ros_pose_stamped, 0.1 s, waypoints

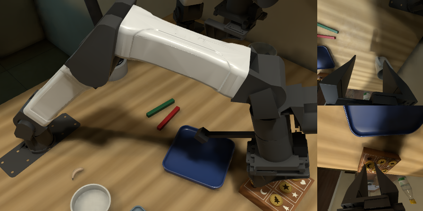R 514 -98 52, 33 14 -93, -41 91 -1, 24. L 254 155 154, -2 4 -100, 1 100 4, 75. Camera 555 -460 582, -43 54 -72, 78 63 0
right_pose: {position: {x: 0.5145, y: -0.0980, z: 0.0523}, orientation: {x: -0.205, y: 0.962, z: 0.034, w: 0.179}}
right_gripper: {position: 0.0238}
left_pose: {position: {x: 0.2540, y: 0.1547, z: 0.1541}, orientation: {x: -0.004, y: -1.000, z: -0.020, w: 0.009}}
left_gripper: {position: 0.0750}

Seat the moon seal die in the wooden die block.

right_pose: {position: {x: 0.5145, y: -0.0979, z: 0.0523}, orientation: {x: -0.205, y: 0.961, z: 0.034, w: 0.180}}
right_gripper: {position: 0.0221}
left_pose: {position: {x: 0.2543, y: 0.1542, z: 0.1539}, orientation: {x: -0.006, y: -1.000, z: -0.023, w: 0.005}}
